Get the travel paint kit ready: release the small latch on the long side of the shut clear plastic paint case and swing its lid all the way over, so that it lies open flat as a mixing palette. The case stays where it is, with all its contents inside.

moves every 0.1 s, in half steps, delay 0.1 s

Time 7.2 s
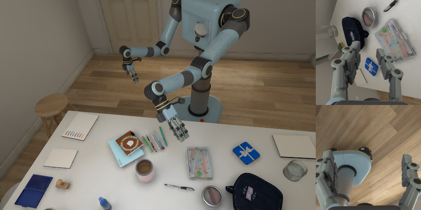C545 R432719536503600501443501582104e492682579 L508668363546568443458573554030e540639449

R505550503501500498500e502544500 L500538500e500550498
R505552503501500498500e502546500 L502538500e500550498
R505552503501500498500e500546500 L500538502e500550498
R505550503501500498500e500546500 L500538502e498550499
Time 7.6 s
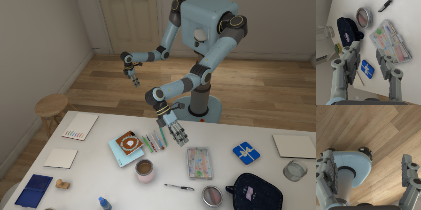C545 R433731536505600503443501582104e492695579 L508677363545568443458573554030e540653448

R505546503501500498500e500546500 L500534500e497550497
R503540503e498546499 L502528500e497550497
R503532503502500500500e498536499 L502522500e499538496
R502522501e500522498 L500514500e500524498
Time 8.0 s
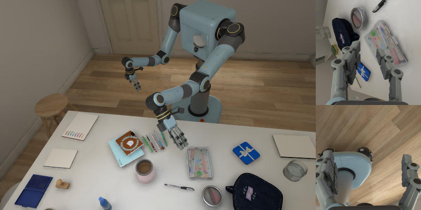C545 R433740537506600504443501582104e492702579 L508683363545568443458573554030e540661448

R502512500e500510500 L500506500e500512500
R502506501500500498500
hold
R500502500500500500500
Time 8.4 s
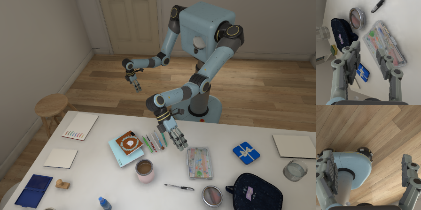C545 R434742537507600504443501582104e492705579 L508685363546568443458573554030e539664447

hold
R500500500
R500502502 L502502501
R500512502e500512500 L502512501e500516500
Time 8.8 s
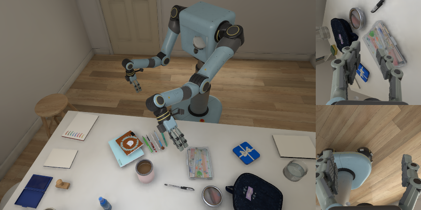C545 R433742537507600504443501582104e492705579 L508685363546568443458573554030e539664447

R502530501e500530500 L500530500e500536498
R502548501e502544500 L500548500e500552498
R505566503501500498500e502548501 L500554500e500556498
R507566504503500495500e502546500 L500548500e500554498
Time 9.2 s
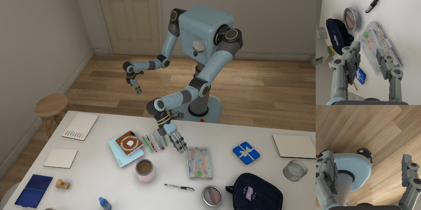C545 R434753537508600505443501582104e493714579 L508694363545568443458573554030e539674447

R507558504e502546500 L500540500e497552497
R505554505501500498500e502546500 L502538501e499552496
R508554506503500497500e502546500 L502534501e499550496
R507548504503500497500e500546500 L500528500e497548495
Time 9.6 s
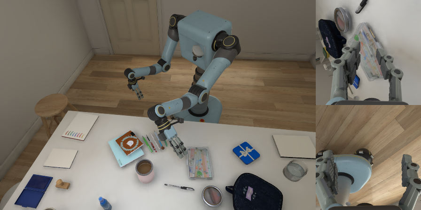C545 R435764538510599507443501582104e493721580 L508702363545568443458573554030e539683447

R504528501e498538499 L500514500e497536495
L502500501
hold
hold
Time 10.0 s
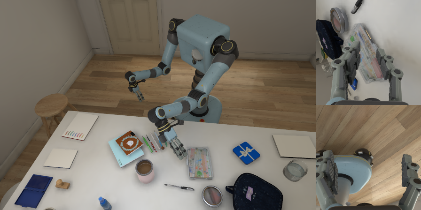C545 R436769539511599508443500582104e493728579 L508704363545568443458573553030e538690446

L500504500
hold
R500500502 L501506498498496499500
L505516495495488495500
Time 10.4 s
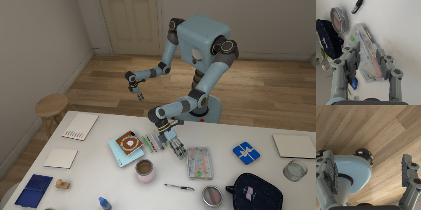C545 R436769539511599508443500582104e493728579 L508705363546568443458574553030e538690446

L506524490492482494500
L507526488492478492500
L510526491491478490500
L510526498492480492500
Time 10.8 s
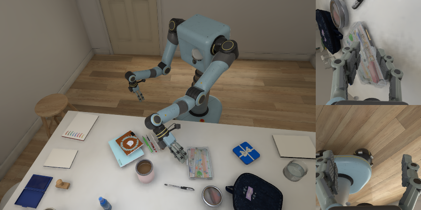C545 R436769539511599508443500582104e493728579 L510711361559561447455580541030e534682444

L512522497492486494500
L516518492495494495500
L520514489497500495500
L518508491497500497500
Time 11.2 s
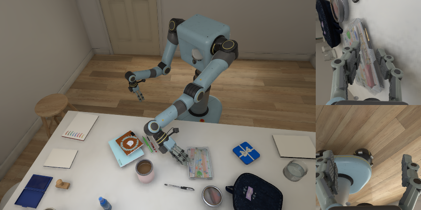C545 R436769539511599508443500582104e493728579 L513715359565556449456583535030e533677443

L515504494
L513504495
L509502496
hold
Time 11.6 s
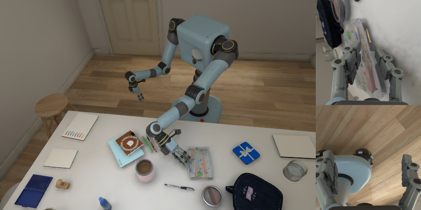C545 R436769539511599508443500582104e493728580 L515715358566555448457584534029e534680443

hold
hold
L504498499500500500470
L506496499
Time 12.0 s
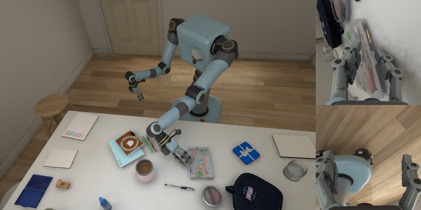C545 R436769539511599508443500582104e493728579 L515715358566555448457584534029e535680443

L504492499499500504500
L502488500501500510500
L504480501501500518500
L506472500500500525500
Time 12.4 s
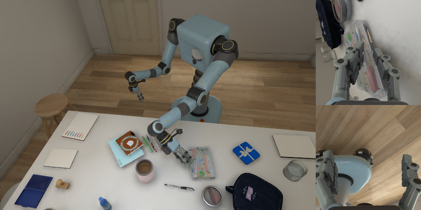C545 R436769539511599508443500582104e493728579 L516713358563558448453581534017e537683443

L508470500502500531500
L510470499502500531500
L508480500501500520500
hold
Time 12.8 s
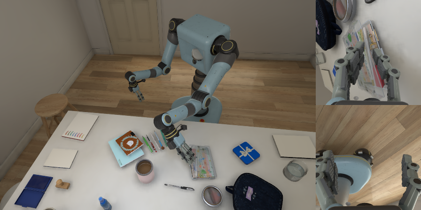C545 R436769539511599508443500582104e493728580 L518707358549571449436569535016e544689440

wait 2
L500500500
R500498500 L500502500
R500494500
R500486500e498486500 Le502490501
